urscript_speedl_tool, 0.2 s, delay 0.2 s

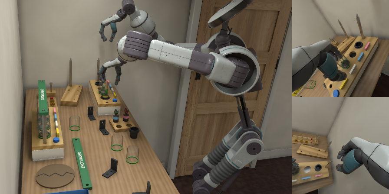R -204 487 2052, -1 100 0, -96 0 27, 22, tips 21 37 154, 33 79 155, 10 80 155. L -159 702 1847, -4 100 2, 97 4 -23, 61, tips 21 -17 153, 34 -98 154, 9 -98 153. Base. Camera 1732, 4 39 92, 100 -9 0

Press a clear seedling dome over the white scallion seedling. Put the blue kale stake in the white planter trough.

speedl(in_tool([0.000, 0.000, 0.000, 0.00, 0.00, 0.00]), a=5) # right
rq_move(209) # right
set_thumb([0.000, 0.000, 0.000]) # right
set_index([0.000, 0.000, 0.000]) # right
set_middle([0.000, 0.000, 0.000]) # right
speedl(in_tool([0.003, 0.000, -0.066, 0.00, 0.00, 0.00]), a=5) # left
rq_move(118) # left
set_thumb([0.000, 0.000, 0.000]) # left
set_index([0.000, 0.000, 0.000]) # left
set_middle([0.000, 0.000, 0.000]) # left
set_base([0.000, 0.000, 0.00])
